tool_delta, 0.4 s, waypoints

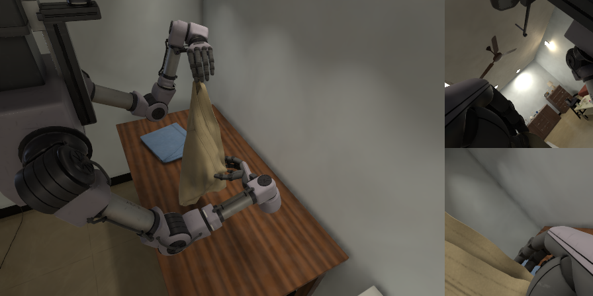R 24 676 694, -94 18 30, 30 0 95, 71, tips 15 4 124, 24 90 125, 5 89 125, -15 90 122, -37 90 109. L -58 347 744, 20 70 -69, 4 70 72, 0, tips 17 -47 121, 21 -57 125, 5 -56 125, -11 -51 122, -29 -53 109. Base. Camera 1015, 3 64 77, 100 -4 0

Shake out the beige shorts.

R500502508500500500499t500500500i500500500m500500500r500500500l500499500 L500500499t503478488i499518492m500508496r500500500l500500500
